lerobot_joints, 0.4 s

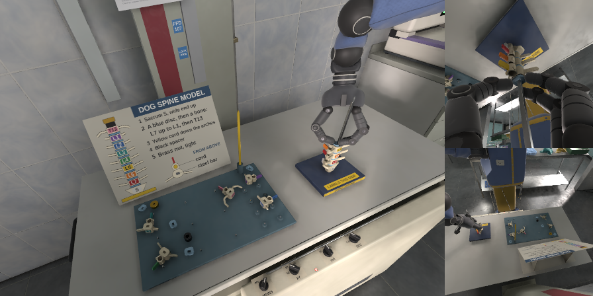R joints 126 51 -134 114 -71 40 -76, 584 -330 139, -38 21 -90, -72 -68 14, 13, tips 0 -22 159, 15 19 160, -15 8 159. Torso joints 654. Base. Camera 264 183 616, 69 -27 -67, -44 -89 -9
{"j1.pos": 125.8, "j2.pos": 51.4, "j3.pos": -133.8, "j4.pos": 114.1, "j5.pos": -70.6, "j6.pos": 39.6, "j7.pos": -76.0, "grip.pos": 9, "thumb_x.pos": 0.0, "thumb_y.pos": -22.1, "thumb_z.pos": 158.6, "index_x.pos": 15.2, "index_y.pos": 19.3, "index_z.pos": 159.9, "middle_x.pos": -15.2, "middle_y.pos": 8.5, "middle_z.pos": 159.1, "t1.pos": 653.6, "forward.pos": 0.0, "left.pos": 0.0, "turn_left.pos": 0.0}

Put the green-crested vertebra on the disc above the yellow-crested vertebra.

{"j1.pos": 125.8, "j2.pos": 51.3, "j3.pos": -133.7, "j4.pos": 114.1, "j5.pos": -70.6, "j6.pos": 39.6, "j7.pos": -75.9, "grip.pos": 26, "thumb_x.pos": 0.0, "thumb_y.pos": -32.3, "thumb_z.pos": 159.7, "index_x.pos": 15.2, "index_y.pos": 29.7, "index_z.pos": 160.0, "middle_x.pos": -15.2, "middle_y.pos": 29.4, "middle_z.pos": 160.1, "t1.pos": 653.6, "forward.pos": 0.0, "left.pos": 0.0, "turn_left.pos": 0.0}
